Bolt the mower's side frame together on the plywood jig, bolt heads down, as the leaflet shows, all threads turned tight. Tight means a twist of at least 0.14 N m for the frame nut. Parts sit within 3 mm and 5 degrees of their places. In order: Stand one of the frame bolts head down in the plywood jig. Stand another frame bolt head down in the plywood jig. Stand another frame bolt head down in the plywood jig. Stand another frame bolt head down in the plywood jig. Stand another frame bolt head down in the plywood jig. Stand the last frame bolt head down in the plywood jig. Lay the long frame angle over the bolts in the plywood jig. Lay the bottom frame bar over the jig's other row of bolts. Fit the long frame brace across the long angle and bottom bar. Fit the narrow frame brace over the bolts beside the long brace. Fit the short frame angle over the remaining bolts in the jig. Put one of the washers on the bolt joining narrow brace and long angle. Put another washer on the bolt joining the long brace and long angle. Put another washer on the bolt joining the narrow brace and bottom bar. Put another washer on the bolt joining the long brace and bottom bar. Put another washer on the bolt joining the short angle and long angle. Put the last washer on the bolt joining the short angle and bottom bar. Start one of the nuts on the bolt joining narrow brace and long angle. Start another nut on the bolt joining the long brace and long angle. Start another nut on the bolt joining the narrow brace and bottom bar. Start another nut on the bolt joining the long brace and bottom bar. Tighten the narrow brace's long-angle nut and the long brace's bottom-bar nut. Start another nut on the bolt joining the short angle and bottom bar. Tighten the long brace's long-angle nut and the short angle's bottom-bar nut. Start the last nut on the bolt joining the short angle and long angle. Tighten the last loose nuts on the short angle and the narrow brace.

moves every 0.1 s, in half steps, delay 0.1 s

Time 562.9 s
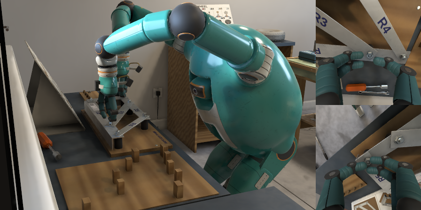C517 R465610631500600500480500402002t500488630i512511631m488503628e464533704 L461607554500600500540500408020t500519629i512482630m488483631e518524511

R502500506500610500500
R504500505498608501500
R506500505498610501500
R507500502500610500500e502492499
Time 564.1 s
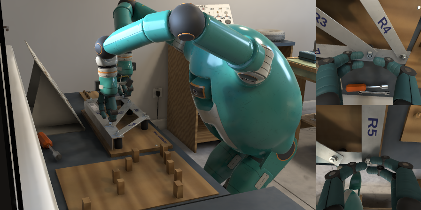C517 R468610632500600500453500588002t500489630i512511631m488503628e466529704 L461608554500600500540500408020t500519629i512482630m488483631e518524511

Rt500498500i500502500m500502500
R500500500500498500500t500496500i500503500m500504500
Rt500495500i500504500m500505500
Rt500495499i500505499m500510501
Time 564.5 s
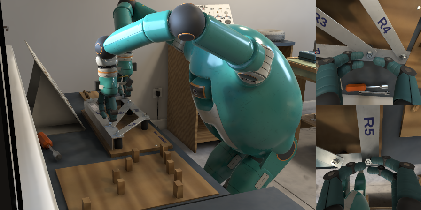C517 R468610632500600500463500593005t500486630i512513631m488504628e466529703 L461608554500600500540500408020t500519629i512482630m488483631e518524511

Rt500498500i500502500m500510502
Ri500501500
Ri500499500
hold
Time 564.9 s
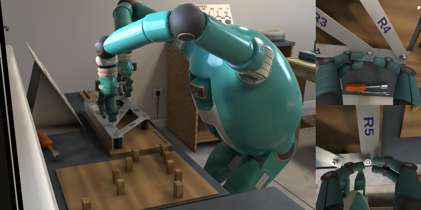C517 R468610632500600500463500593016t500482630i512517631m488515630e466529703 L461608554500600500540500408020t500519629i512482630m488483631e518524511

R499500498500492500500
R491500492500458500500 L499502498500508500500
R484500488500420500500 L501504496500518500500
R491500490500400500500e495500491 L501506496500522500500
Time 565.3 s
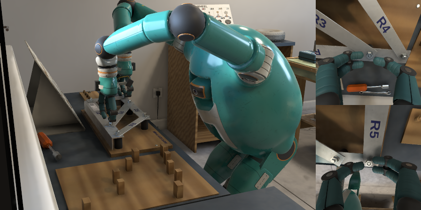C517 R467610631500600500443500582016t500483630i512516631m488516630e465529703 L461608554500600500536500407020t500519629i512482630m488483631e518525511

R501500496500398500500 L499506498500522500500
R503500497500398500500 L499510498
R504502499500398500500 L499514498500504500500t500496500i500504500m500504500
R504500501500398500500e500502500 L500512500t500495500i500505500m500505500
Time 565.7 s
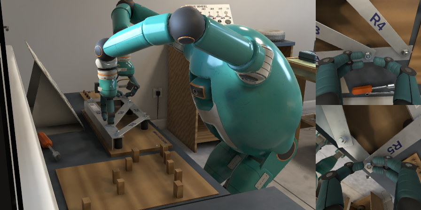C517 R466610630500600500402500519016t500483630i512516631m488516630e464530702 L461610553500600500525500403020t500519629i512482630m488483631e518526510

R504500501500398500500 Lm500505500
R504498501500398500500 L500500500t500496500i500505500m500505500
R503500503502398499500 Lt500497500i500505500m500505500
R501500504502398499500e501502502 Lt500497500i500505500m500505500
